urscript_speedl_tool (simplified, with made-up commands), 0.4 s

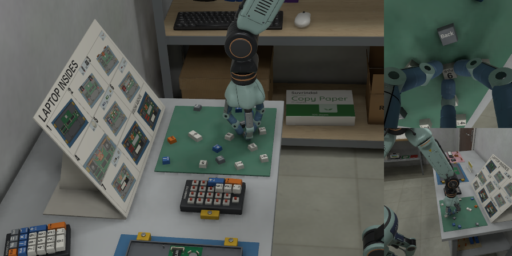R 55 939 1260, 1 100 0, 92 -1 -39, 15, tips 0 -15 146, 14 8 146, -13 8 146. Base. Camera 960, -5 59 81, 100 8 0

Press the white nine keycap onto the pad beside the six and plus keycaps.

speedl(in_tool([0.000, 0.000, -0.031, 0.00, 0.00, 0.00]), a=5)
rq_move(254)
set_thumb([0.000, 0.000, 0.000])
set_index([0.000, 0.000, 0.000])
set_middle([0.000, 0.000, 0.000])
set_base([0.000, 0.000, 0.000])
